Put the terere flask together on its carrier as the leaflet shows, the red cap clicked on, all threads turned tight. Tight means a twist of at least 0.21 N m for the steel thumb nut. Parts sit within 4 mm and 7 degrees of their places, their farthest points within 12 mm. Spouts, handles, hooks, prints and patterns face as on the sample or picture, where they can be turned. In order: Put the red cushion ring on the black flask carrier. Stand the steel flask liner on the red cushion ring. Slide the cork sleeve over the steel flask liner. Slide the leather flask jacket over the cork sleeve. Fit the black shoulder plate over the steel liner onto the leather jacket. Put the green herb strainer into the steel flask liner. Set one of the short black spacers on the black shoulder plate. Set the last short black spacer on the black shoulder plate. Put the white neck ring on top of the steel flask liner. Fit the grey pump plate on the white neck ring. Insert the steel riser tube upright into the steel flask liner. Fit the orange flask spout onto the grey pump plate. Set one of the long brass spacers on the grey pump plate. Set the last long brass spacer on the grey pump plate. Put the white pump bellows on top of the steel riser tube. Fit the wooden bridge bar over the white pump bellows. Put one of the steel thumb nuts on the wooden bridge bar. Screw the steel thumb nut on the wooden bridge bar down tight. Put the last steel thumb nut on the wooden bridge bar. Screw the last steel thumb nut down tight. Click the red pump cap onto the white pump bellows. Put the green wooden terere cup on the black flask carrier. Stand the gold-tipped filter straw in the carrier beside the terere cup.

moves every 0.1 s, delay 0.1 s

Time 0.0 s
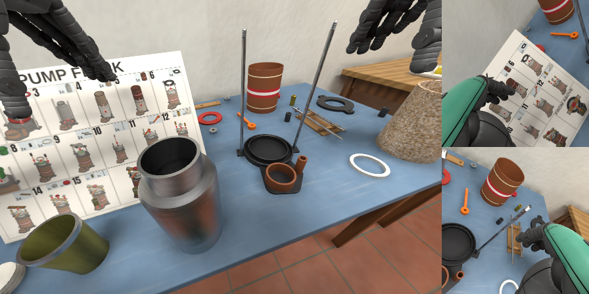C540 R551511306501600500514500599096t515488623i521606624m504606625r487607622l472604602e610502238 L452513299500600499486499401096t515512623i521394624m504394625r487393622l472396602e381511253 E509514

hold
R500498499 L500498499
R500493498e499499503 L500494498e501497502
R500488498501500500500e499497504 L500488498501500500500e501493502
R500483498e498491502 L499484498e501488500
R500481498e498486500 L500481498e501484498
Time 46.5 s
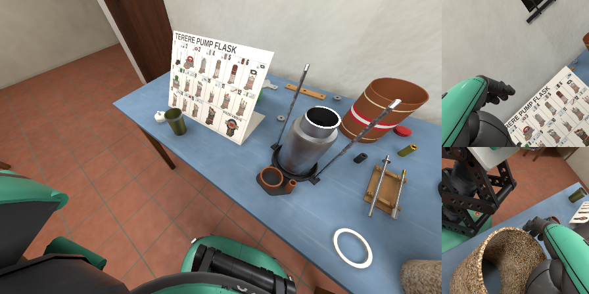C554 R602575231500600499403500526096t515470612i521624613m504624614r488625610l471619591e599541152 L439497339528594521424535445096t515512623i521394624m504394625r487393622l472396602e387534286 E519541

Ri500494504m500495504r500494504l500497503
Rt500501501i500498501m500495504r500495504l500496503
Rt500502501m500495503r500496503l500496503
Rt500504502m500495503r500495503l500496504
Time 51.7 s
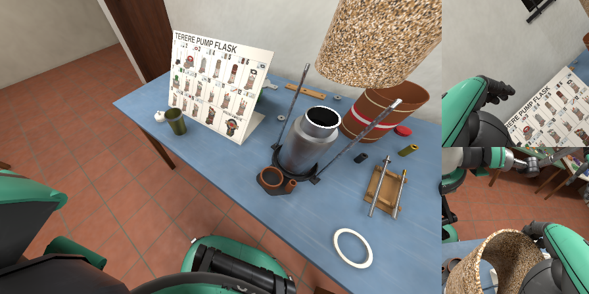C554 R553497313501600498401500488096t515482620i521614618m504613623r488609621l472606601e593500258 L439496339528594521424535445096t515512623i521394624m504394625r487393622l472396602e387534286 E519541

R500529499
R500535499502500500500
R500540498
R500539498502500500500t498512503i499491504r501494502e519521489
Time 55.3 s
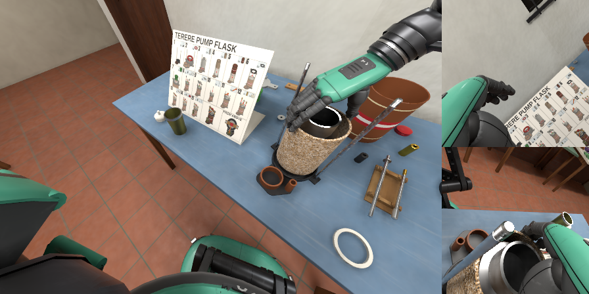C554 R553568311500600500401500488096t515482620i521614619m504613623r488609621l472606601e613534245 L439496339528594521424535445096t515512623i521394624m504394625r487393622l472396602e387534286 E519541

Rr502494502
hold
R500501500
R500504500
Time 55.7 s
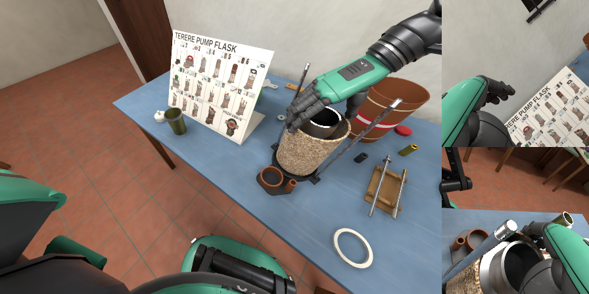C554 R553568311500600500401500488096t515482620i521614619m504613623r488609621l472606601e613534245 L439496339528594521424535445096t515512623i521394624m504394625r487393622l472396602e387534286 E519541

R500506499r501495501
R500508499
R500508499
R500507500
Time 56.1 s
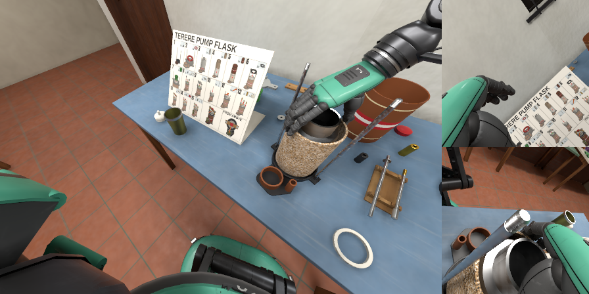C554 R553571311500600500401500488096t515482620i521614619m504613623r488609621l472606601e613535244 L439496339528594521424535445096t515512623i521394624m504394625r487393622l472396602e387534286 E519541

R500506500r502494502
R500504500
hold
hold
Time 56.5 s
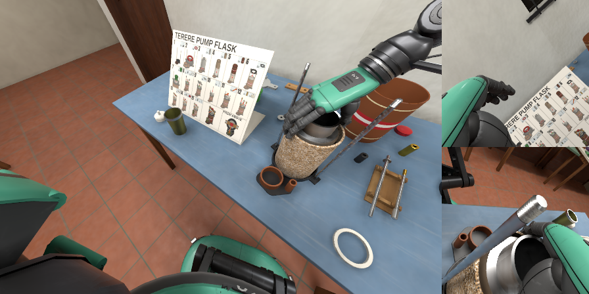C554 R553573311500600500401500488096t515482620i521614619m504613623r488609621l472606601e613536244 L439496339528594521424535445096t515512623i521394624m504394625r487393622l472396602e387534286 E519541

Rt498506502i499495502m500493502r501498501
Rt501500500i500500501m500500501r500500499
Rt500499499i500501499m500501499r500501499l500501499
Rt500499499i500501499m500501499r500501499l500502498
Rt499498499i500501498m500502498r500502499l500503498
Rt498498499i500502498m500502498r500503499l500503498
Rt501493495i500506495m500507493r500508495l500509493
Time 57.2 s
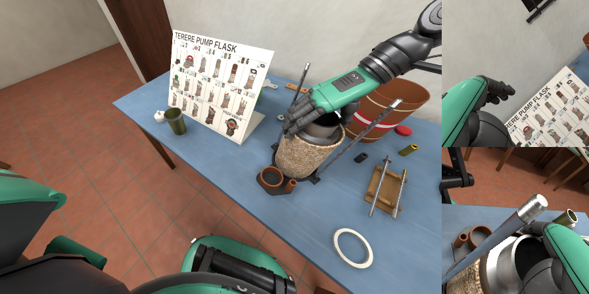C554 R553573311500600500401500488096t515479618i521617617m504616622r488611620l471609599e613536244 L439496339528594521424535445096t515512623i521394624m504394625r487393622l472396602e387534286 E519541

Rt502494497i500505497m500506495r500510493
Rt499496497i500502499m500504496
Rt499499499i500498502m500500499r500503497
R500495500m500499500
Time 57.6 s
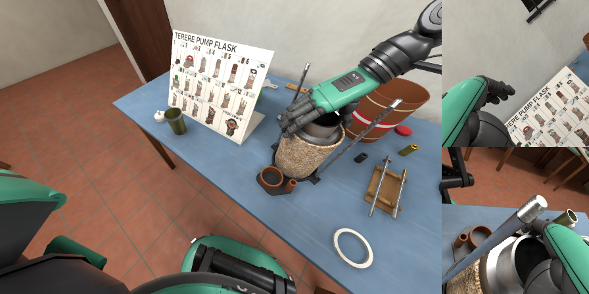C554 R553573311500600500401500488096t515473615i521622614m504621616r487621613l471617593e613536244 L439496339528594521424535445096t515512623i521394624m504394625r487393622l472396602e387534286 E519541

R500485500
R500475500
R500469499
R499468499e498485503
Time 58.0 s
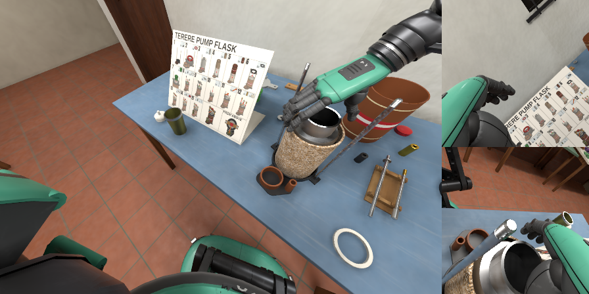C554 R553566311500600501401500488096t515473615i521620615m504620616r487621612l471617592e613534245 L439496339528594521424535445096t515512623i521394624m504394625r487393622l472396602e387534286 E519541

R500472500
R500480500
R500491500
hold
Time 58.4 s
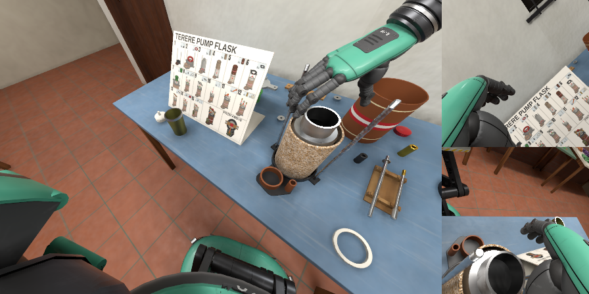C554 R553556311500600501401500488096t515473615i521620615m504620616r487621612l471617592e613530246 L439497339528594521424535445096t515512623i521394624m504394625r487393622l472396602e387534286 E519541

hold
hold
R500489499500503500500t500494495i500506495m500506495r500506496l499505495
R500477499499506500500t500491492i500510492m500510492r500509493
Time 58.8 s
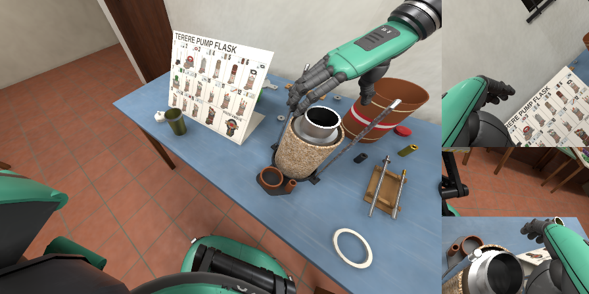C554 R553556311500600500401500488096t515473614i521620615m504621616r487621612l471617592e612530246 L439497339528594521424535445096t515512623i521394624m504394625r487393622l472396602e387534286 E519541

R500461500500511500500r500508493l499505495
R501450500500515500500t500496496i500505496r500505496l499504495e500478497
R506443502500518500500r500502498e499473496
R514444506500520500500e498474496
